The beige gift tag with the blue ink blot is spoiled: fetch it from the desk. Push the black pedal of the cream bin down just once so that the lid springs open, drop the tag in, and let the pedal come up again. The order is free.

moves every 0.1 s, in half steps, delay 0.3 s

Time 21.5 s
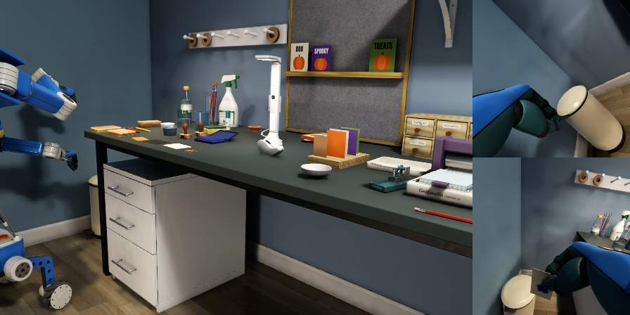C512 R273545791483583553589490545000t515541624i521552625m505553625e307538693 L280629780503590545487544411000t515459624i521449625m504451625e195577721

hold
hold
hold
hold
R502500497 L500502500
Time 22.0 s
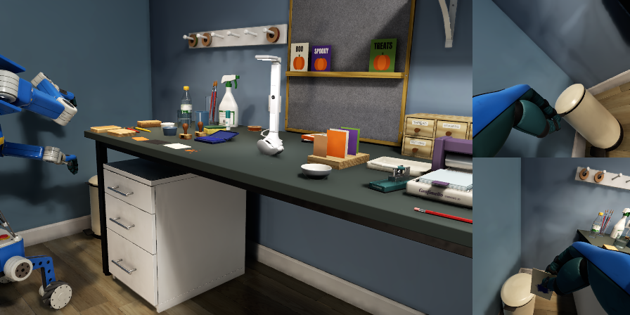C512 R273549791483583553589490545000t515541624i521552625m505553625e307543693 L280633780502590545487544411000t515459624i521449625m504451625e195582721

R501506498e501508498 L500506500e503508500
R501514498e500516500 L501512498e502516501
R500520497e500524500 L500520497e500524500
R500526497e500530500 L500526500e500530500
R500532497e500536500 L500532500e502536501
R501538498e500542500 L501538498e503540500
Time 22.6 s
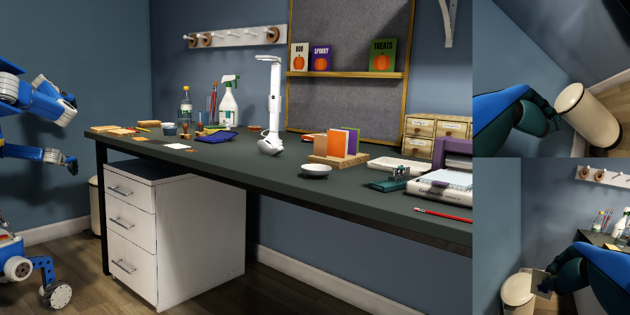C512 R273552791483583553589490545000t515541624i521552625m505553625e307545693 L280635780503590544487544411000t515459624i521449625m504451625e195584721

R501544498t502510497i499495498m500496498e501546498 L500546497e502542497
R501552498e500548497 L500552497e505544496
R500544497e501544498 L501544498e503542500
R500540497e500544500 L501538498e502542501
R500540497e500544500 L501540498e501542498
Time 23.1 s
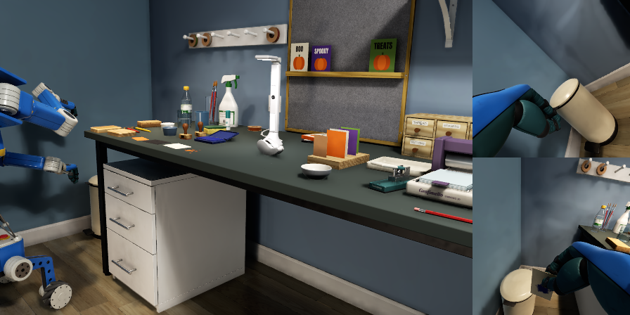C512 R273563791483583553589490545000t515541624i521552625m505553625e307555693 L280647780502590545487544411000t515459624i521449625m504451625e195594721

R501538498e500542500 L500538500e501542498
R501536498e500542500 L500536500e500542500
R501538498e500542500 L500538497e502542501
R500540497e501544498 L500540497e502542501
R500540497e501544498 L500540500e503542500
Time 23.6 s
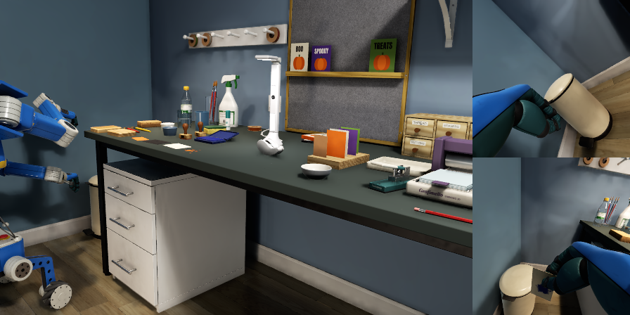C512 R273576791483583553589490545000t516541624i521552625m505553625e307569693 L280660780502590545487544411000t515459624i521449625m504451625e195608721

R501538498e500542500 L500538500e503542500
R501538498e500542500 L501536498e502542501
R500538497e500542500 L501540498e502542501
R500538497e500542500 L500538500e500542500
R501540498e500544500 L500540500e501542498
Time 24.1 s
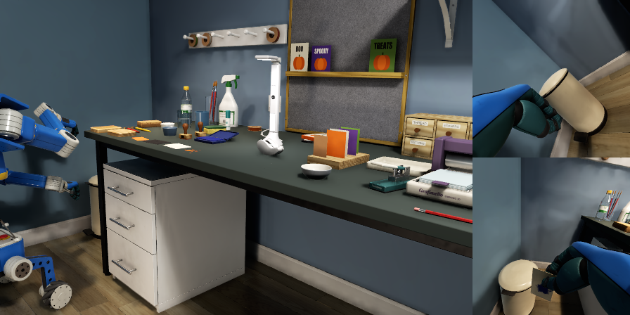C512 R273588791483583553589490545000t516541624i521552625m505553625e307581693 L280671780502590544487544411000t515459624i521449625m504451625e195619721

R501538498e500542500 L501538498e500540500
R501540498e500542500 L500540497e503542500
R500538497e500542500 L498538499e500542500
R500540497e500542500 L500540500e501542498
R501538498e500542500 L501538498e502542501
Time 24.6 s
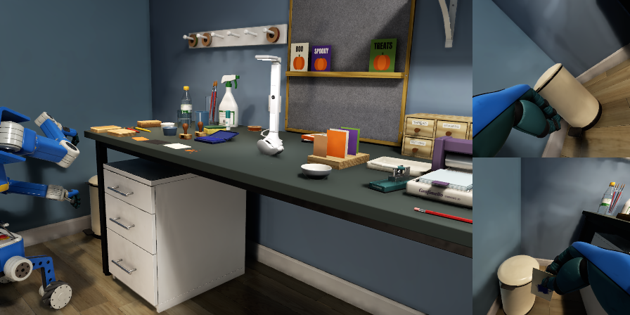C512 R273598791483583553589490545000t516541624i521552625m505553625e307590693 L280682780503590545487544411000t515459624i521449625m504451625e195629721

R501538498e500542500 L501538498e502542501
R501538498e500542500 L500538500e500542500
R500540497e500542500 L500540500e501542498
R501536498e500540500 L500536500e500540500
R501538498e500542500 L500538500e500540500
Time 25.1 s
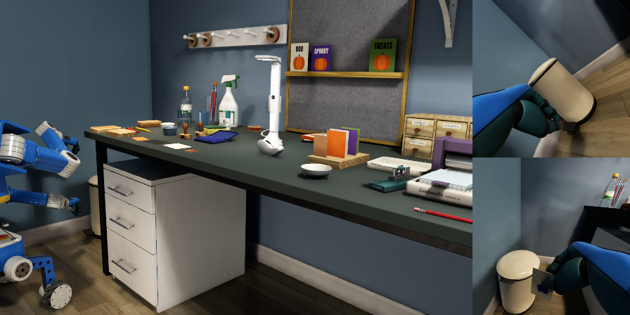C512 R273610791483583553589490545000t516541624i521552625m505553625e307601693 L280693780502590545487544411000t515459624i521449625m504451625e195640721

R498538499e500540500 L500538500e500540500
R498538499e500542500 L501538498e500540500
R501536498e500542500 L500536497e500542500
R501538498e500544500 L498538499e500542500
R501538498e500542500 L500538500e500542500
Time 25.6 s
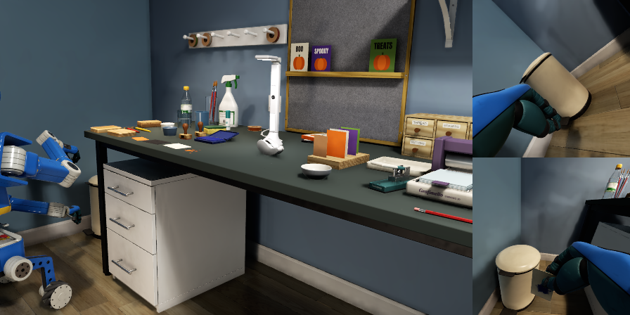C512 R273622791483583553589490545000t516541624i521552625m505553625e307615693 L280706780503590545487544411000t515459624i521449625m504451625e195654721

R500538497e500542500 L500538500e503542500
R501536498e500540500 L501536498e500540500
R500532500e500536500 L501532498e499538502
R500526500e500534503 L500526500e498538503
R500518497e500526503 L500518500e499528502
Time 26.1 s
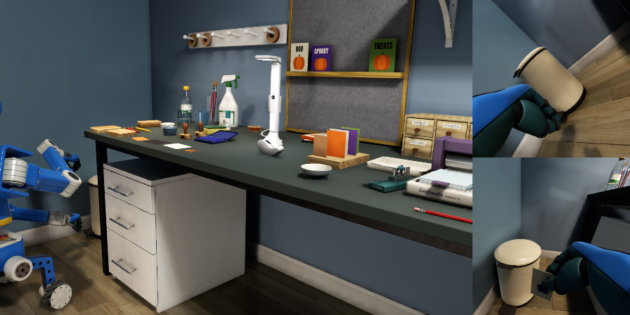C512 R273633791483583553589490545000t516541624i521552625m505553625e307626693 L280717780502590544487544411000t515459624i521449625m504451625e195665721

R500510497e500516500 L500510500e500516500
hold
hold
hold
hold
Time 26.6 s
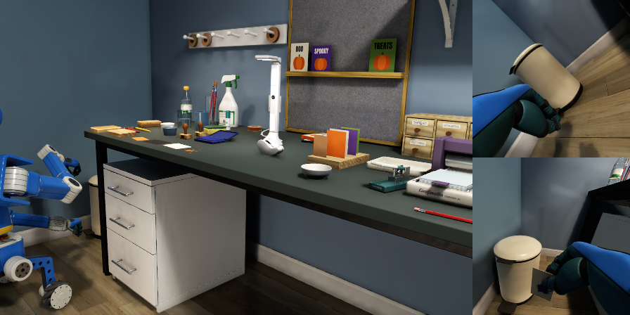C512 R273638791483583553589490545000t516541624i521552625m505553625e307632693 L280722780503590545487544411000t515459624i521449625m504451625e195671721

B502501503
B511508512
B522517525
B529523532
B527521530
B517512519
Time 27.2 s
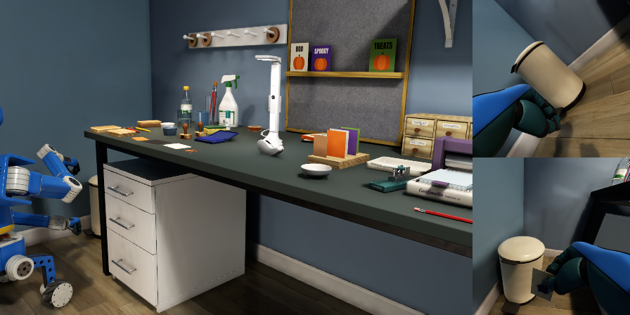C512 R269638795481583553588490547000t516541624i521552625m505553625e306632697 L276721784501589545489545411000t515459624i521449625m504451625e193671723

B509506508
Rt501510497 B512507501
B525515499
L499502502 B537523499
B544528500
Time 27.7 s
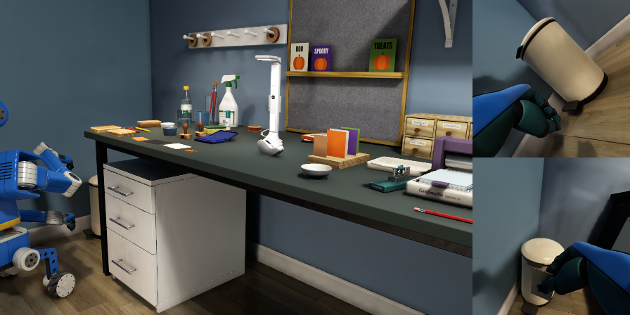C512 R254638812478583551584490553000t515541624i521552625m505553625e298632719 L263721802498589545496545411000t515459624i521449625m504451625e183671735

B546529500
B544527500
B536522500
R501496498 B523514500
B509505500
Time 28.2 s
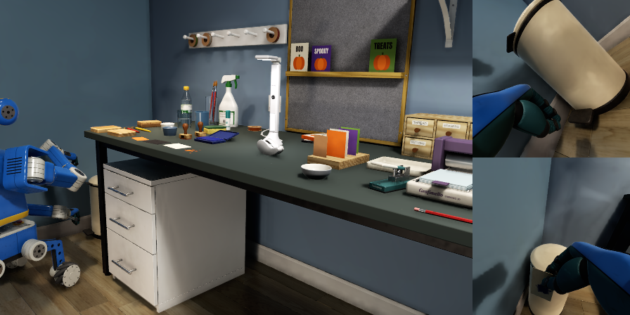C512 R251638839478583551584490553000t515542624i521553625m505553625e295632745 L259722828498590544496544410000t515459624i521449625m504451625e180671762

hold
hold
hold
hold
hold
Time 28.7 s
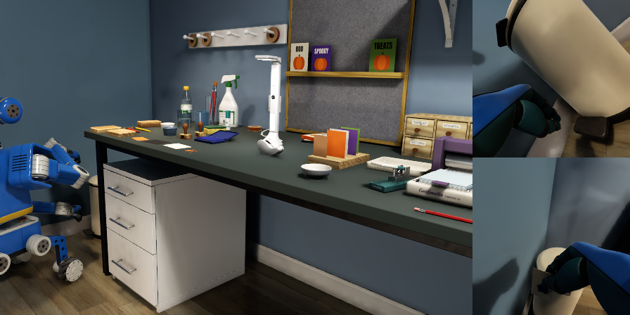C512 R250638846478583551584490553000t515542624i521553625m505553625e294632752 L259722835498589545496544411000t515459624i521449625m504451625e179671769

hold
L505510509498504499500
L513522523497506498500
L518534532495510496500
L521540534495512496500
L521542534496512495500
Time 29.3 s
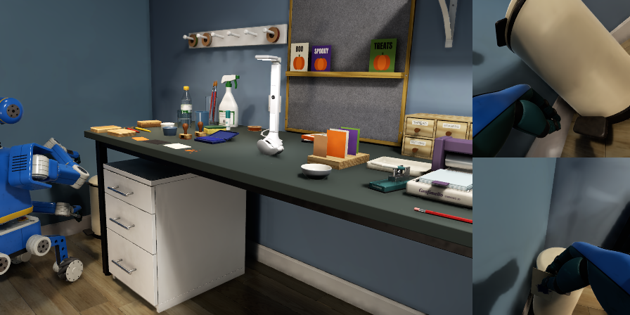C512 R250638846478583551584490553000t515542624i521553625m505553625e294632752 L259724837499590544495544410000t515459624i521449625m504451625e181671769

L518542532496510495500
L513538523495506496500
L506532512497504498500
L504526505
L502522501
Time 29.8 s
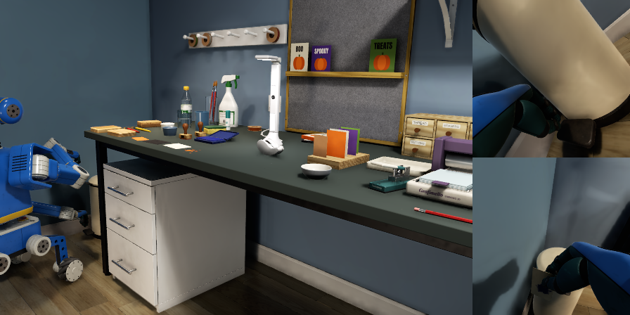C512 R250638846478583551584490553000t515542624i521553625m505553625e294632752 L265736846507592540488540409000t515459624i521449625m504451625e189669771

L501520498
L498518499
L497526498t501494498i499506498m500502499
L496534499t502491497i499509496m500504498
L493540499
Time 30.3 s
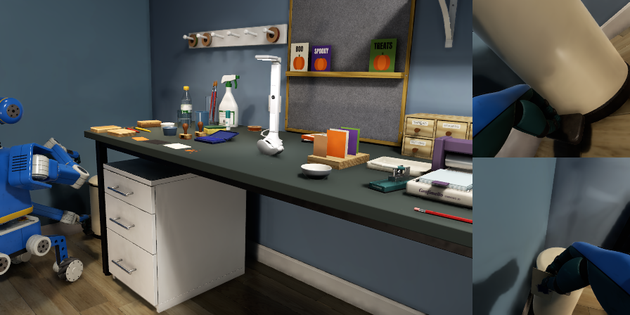C512 R250638846478583551584490553000t515542624i521553625m505553625e294632752 L266742847508592539487540409000t515457623i522449626m504450625e194669770

L493542499
L492542497
L492540497
L492532497
hold
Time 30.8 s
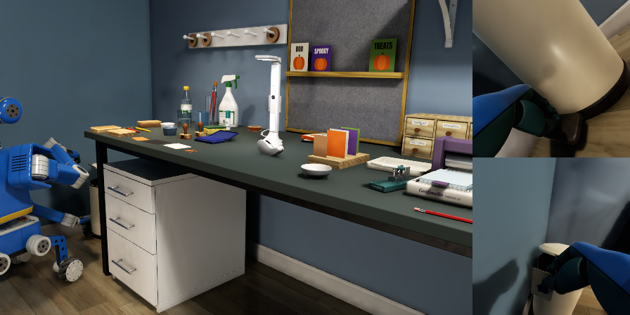C512 R250638846478583551584490553000t515542624i521553625m505553625e294632752 L267747847509591540487540409000t514453622i522447626m504450625e200668768

hold
hold
hold
R515504509
R531510519500502500500
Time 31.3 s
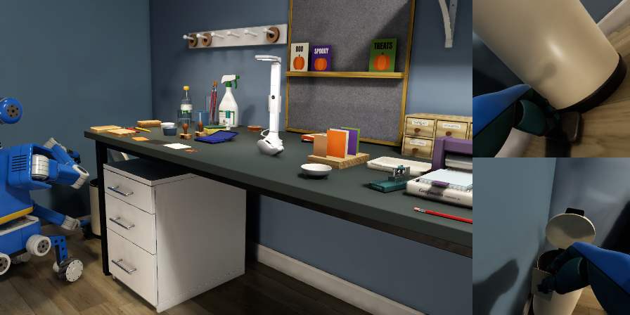C512 R250638846478583551584490553000t515542624i521553625m505553625e294632752 L267750847509592539487540409000t515452622i522447626m504450625e202668768

R551516529498504499500
R565520537498506499500
R572524541498506499500
R574528542498506499500t500510496m500497499
R569530541501504498500
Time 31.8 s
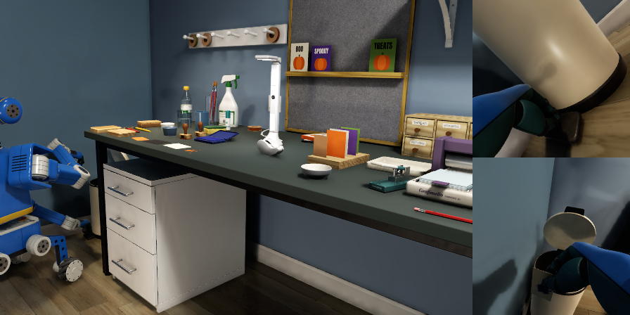C512 R258640851479583551585489551000t515542624i521553625m505553625e297632751 L267750847509592539487540409000t515452622i522447626m504450625e202668768

R566534539501504498500
R561538535498506499500e506490502
R557540534498506499500
R550542531501504498500
R543544526501504498500
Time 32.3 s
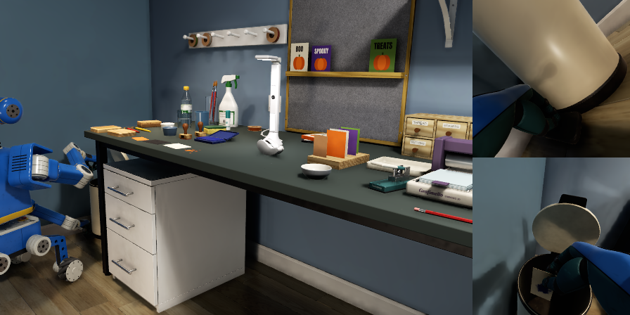C512 R276648860483584551587489548000t515542624i521553625m504554625e299631751 L267750847508592539487540409000t515452622i522447626m504450625e202668768

R534538519
R521524512500502500500
R511512506
hold
hold
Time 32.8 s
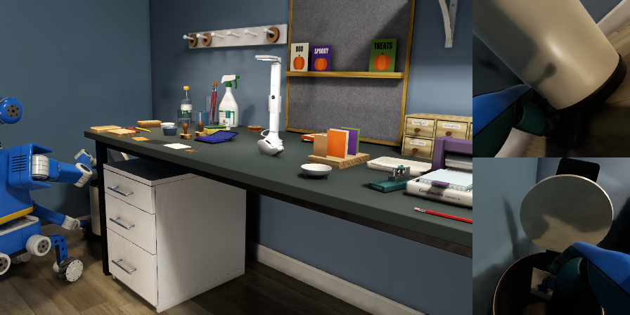C512 R289659868486584552589488544000t515542624i521553625m504554625e298630752 L267750847508592539487540409000t515452622i522447626m504450625e202668768

hold
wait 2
R499502502
R498504503
hold
hold
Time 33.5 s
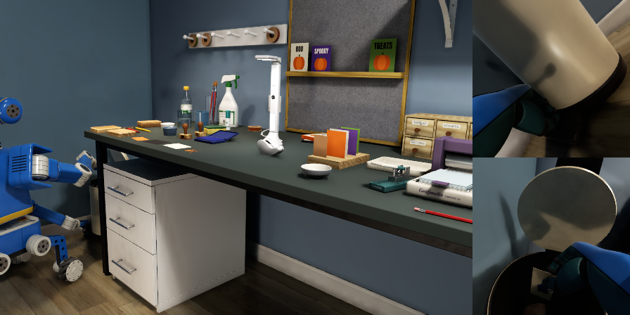C512 R290661869486584552589488544000t515542624i521553625m504554625e298629752 L267750847508592539487540409000t515452622i522447626m504450625e202668768

Rt501509497i500495498
Rt501504499i500498499m500498499
Rt500499500i500501500m500501500
Rt500498500i500503500m500503500
Rt500496500i500504500m500505500
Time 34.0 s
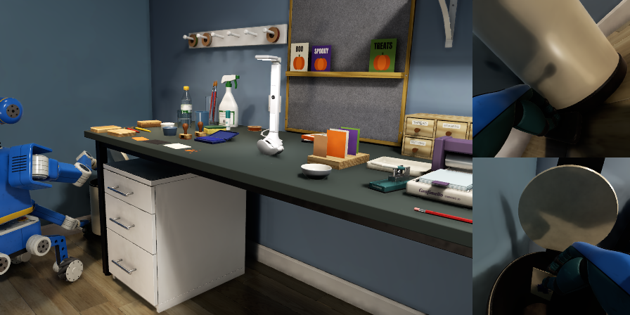C512 R290661869486584552589488544000t515542624i521553625m504553625e297629752 L267750847508592539487540409000t515452622i522447626m504450625e202668768

Rt500486500i500512500m500512500
Rt500480500i500518500m500516500
Ri500515500m500514500
hold
hold
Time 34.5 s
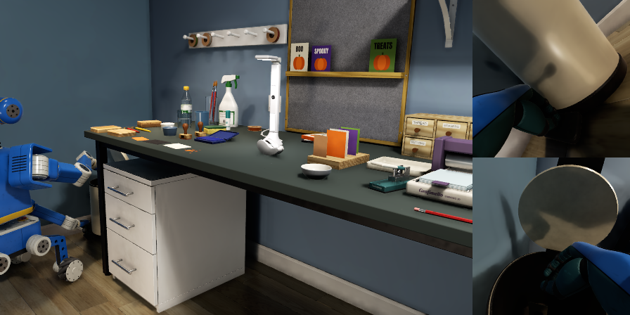C512 R290661869486584552589488544016t515532624i521562625m504563625e297629752 L267750847508592539487540409000t515452622i522447626m504450625e202668768

hold
Rm500501500
hold
R491490493
R478478486500498500500
R460464477500496500500
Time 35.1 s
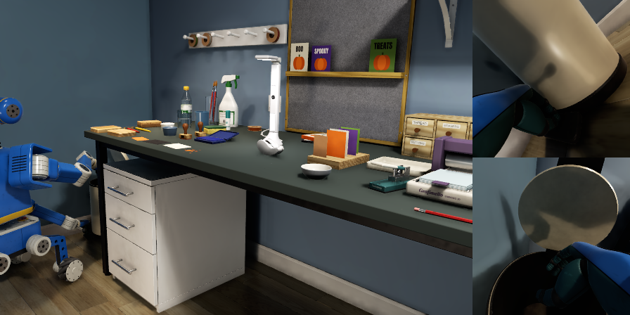C512 R290661869486584552589488544040t515519624i521574625m504574625e297629752 L267750847508592539487540409000t515452622i522447626m504450625e202668768

R443452466499496502500
R429446458500494503500e508504496
R423448453500494503500
R420454450499494502500
R415458449499492502500
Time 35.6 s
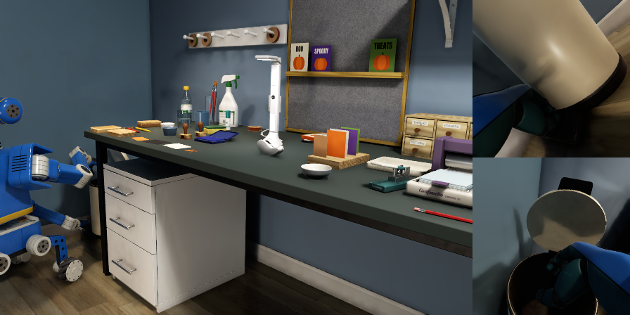C512 R279652863484584552588489546040t515519624i521574625m504575625e299631751 L267750847508592539487540409000t515452622i522447626m504450625e202668768

R420464453502494501500
R431470459502496501500
R446478468499496502500e484496505
R462486478499496502500e491494505
R479494488
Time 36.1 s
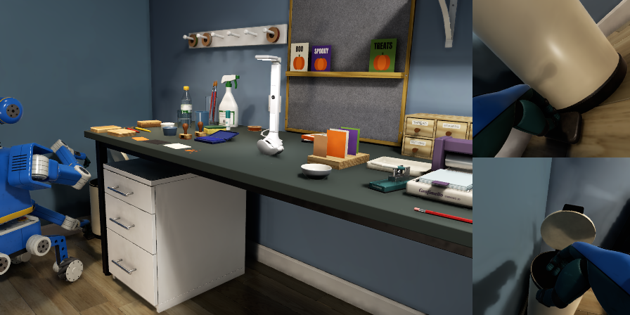C512 R257641850480583552585489551040t515519624i521574625m504575625e296633751 L267750847508592539487540409000t515452622i522447626m504450625e203667768

hold
hold
hold
hold
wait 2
R502498501
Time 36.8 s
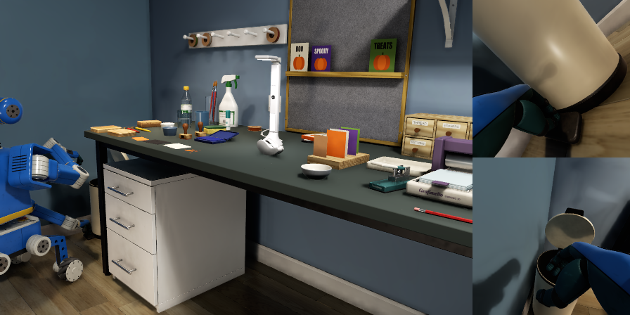C512 R250638846478583551584490553040t515519624i521574625m504575625e294632752 L267750847509592539487540409000t515452622i522447626m504450625e202668768

hold
R502500501
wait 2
L492504497t501499499i498507497m500501499
L492494497t501509501i499498499m500493500
L494484498t500518502i500488500m500486500
L497476500t500518502i500486500m500489500
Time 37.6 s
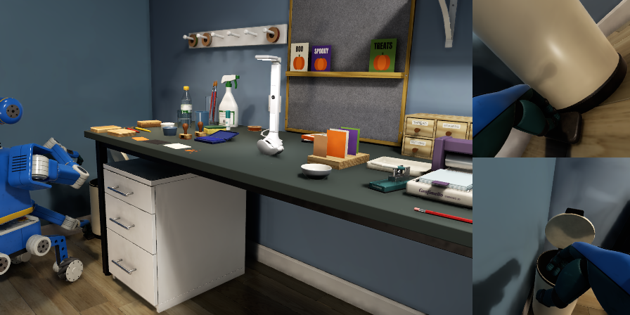C512 R250638846478583551584490553040t515519624i521574625m504575625e294632752 L267750847508592539487540409000t515452622i522447626m504450625e202668768

L500472500t500515502i499490500m500490501e480496510
L500472500t500511501i499496500
L500472500t500508501
L498474499
L502472494
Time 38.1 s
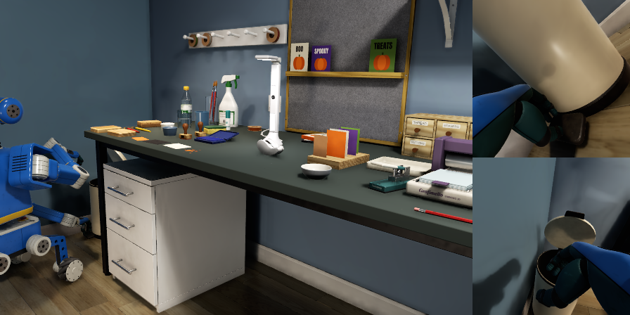C512 R250638846478583551584490553040t515519624i521574625m504575625e294632752 L266745847508592539487539409023t515472624i521434625m504435625e196669769

L505468486t501500500
L514466473t501497500
L522468459t500496500
L526470450t500496500
L526472447
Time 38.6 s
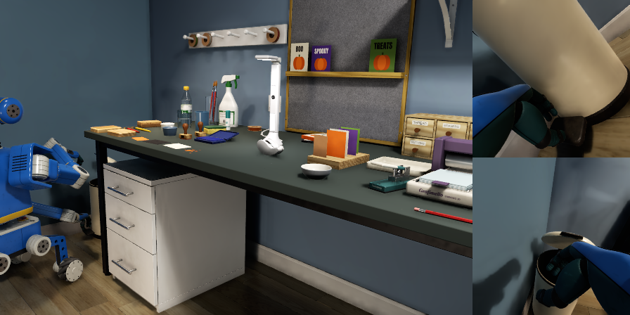C512 R250638846478583551584490553040t515519624i521574625m504575625e294632752 L267737843508592539487539409029t515477625i521433626m504433626e190669770

L524476456e502504494
L519482466
L510488480
hold
hold
